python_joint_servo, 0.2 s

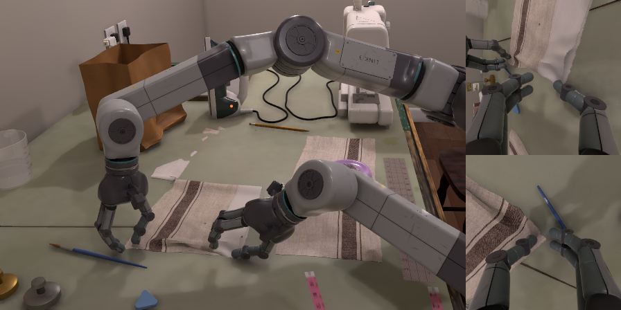R joints -35 146 15 48 -29 67 164, 803 -479 23, 12 0 -99, 99 5 12, 19, tips 0 -18 146, 12 17 146, -12 17 146. L joints 98 -8 -83 82 46 -56 55, 664 -331 31, 40 -62 -67, -60 37 -71, 31, tips 0 25 145, 12 -24 147, -12 -24 146. Torso joints 65. Camera 1016 283 564, -47 -76 -44, -83 55 -6
right.servo_j([-0.619, 2.547, 0.260, 0.831, -0.512, 1.178, 2.854])
right.gripper.move(0.019)
right.move_thumb(0.000, -0.018, 0.146)
right.move_index(0.012, 0.017, 0.146)
right.move_middle(-0.012, 0.017, 0.146)
left.servo_j([1.708, -0.137, -1.440, 1.431, 0.803, -0.982, 0.956])
left.gripper.move(0.031)
left.move_thumb(0.000, 0.025, 0.145)
left.move_index(0.012, -0.024, 0.147)
left.move_middle(-0.012, -0.024, 0.146)
torso.move(0.065)

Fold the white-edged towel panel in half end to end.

right.servo_j([-0.648, 2.556, 0.282, 0.784, -0.512, 1.199, 2.848])
right.gripper.move(0.018)
right.move_index(0.012, 0.017, 0.147)
left.servo_j([1.707, -0.137, -1.442, 1.429, 0.801, -0.980, 0.956])
left.gripper.move(0.035)
left.move_thumb(0.000, 0.029, 0.146)
left.move_index(0.012, -0.023, 0.147)
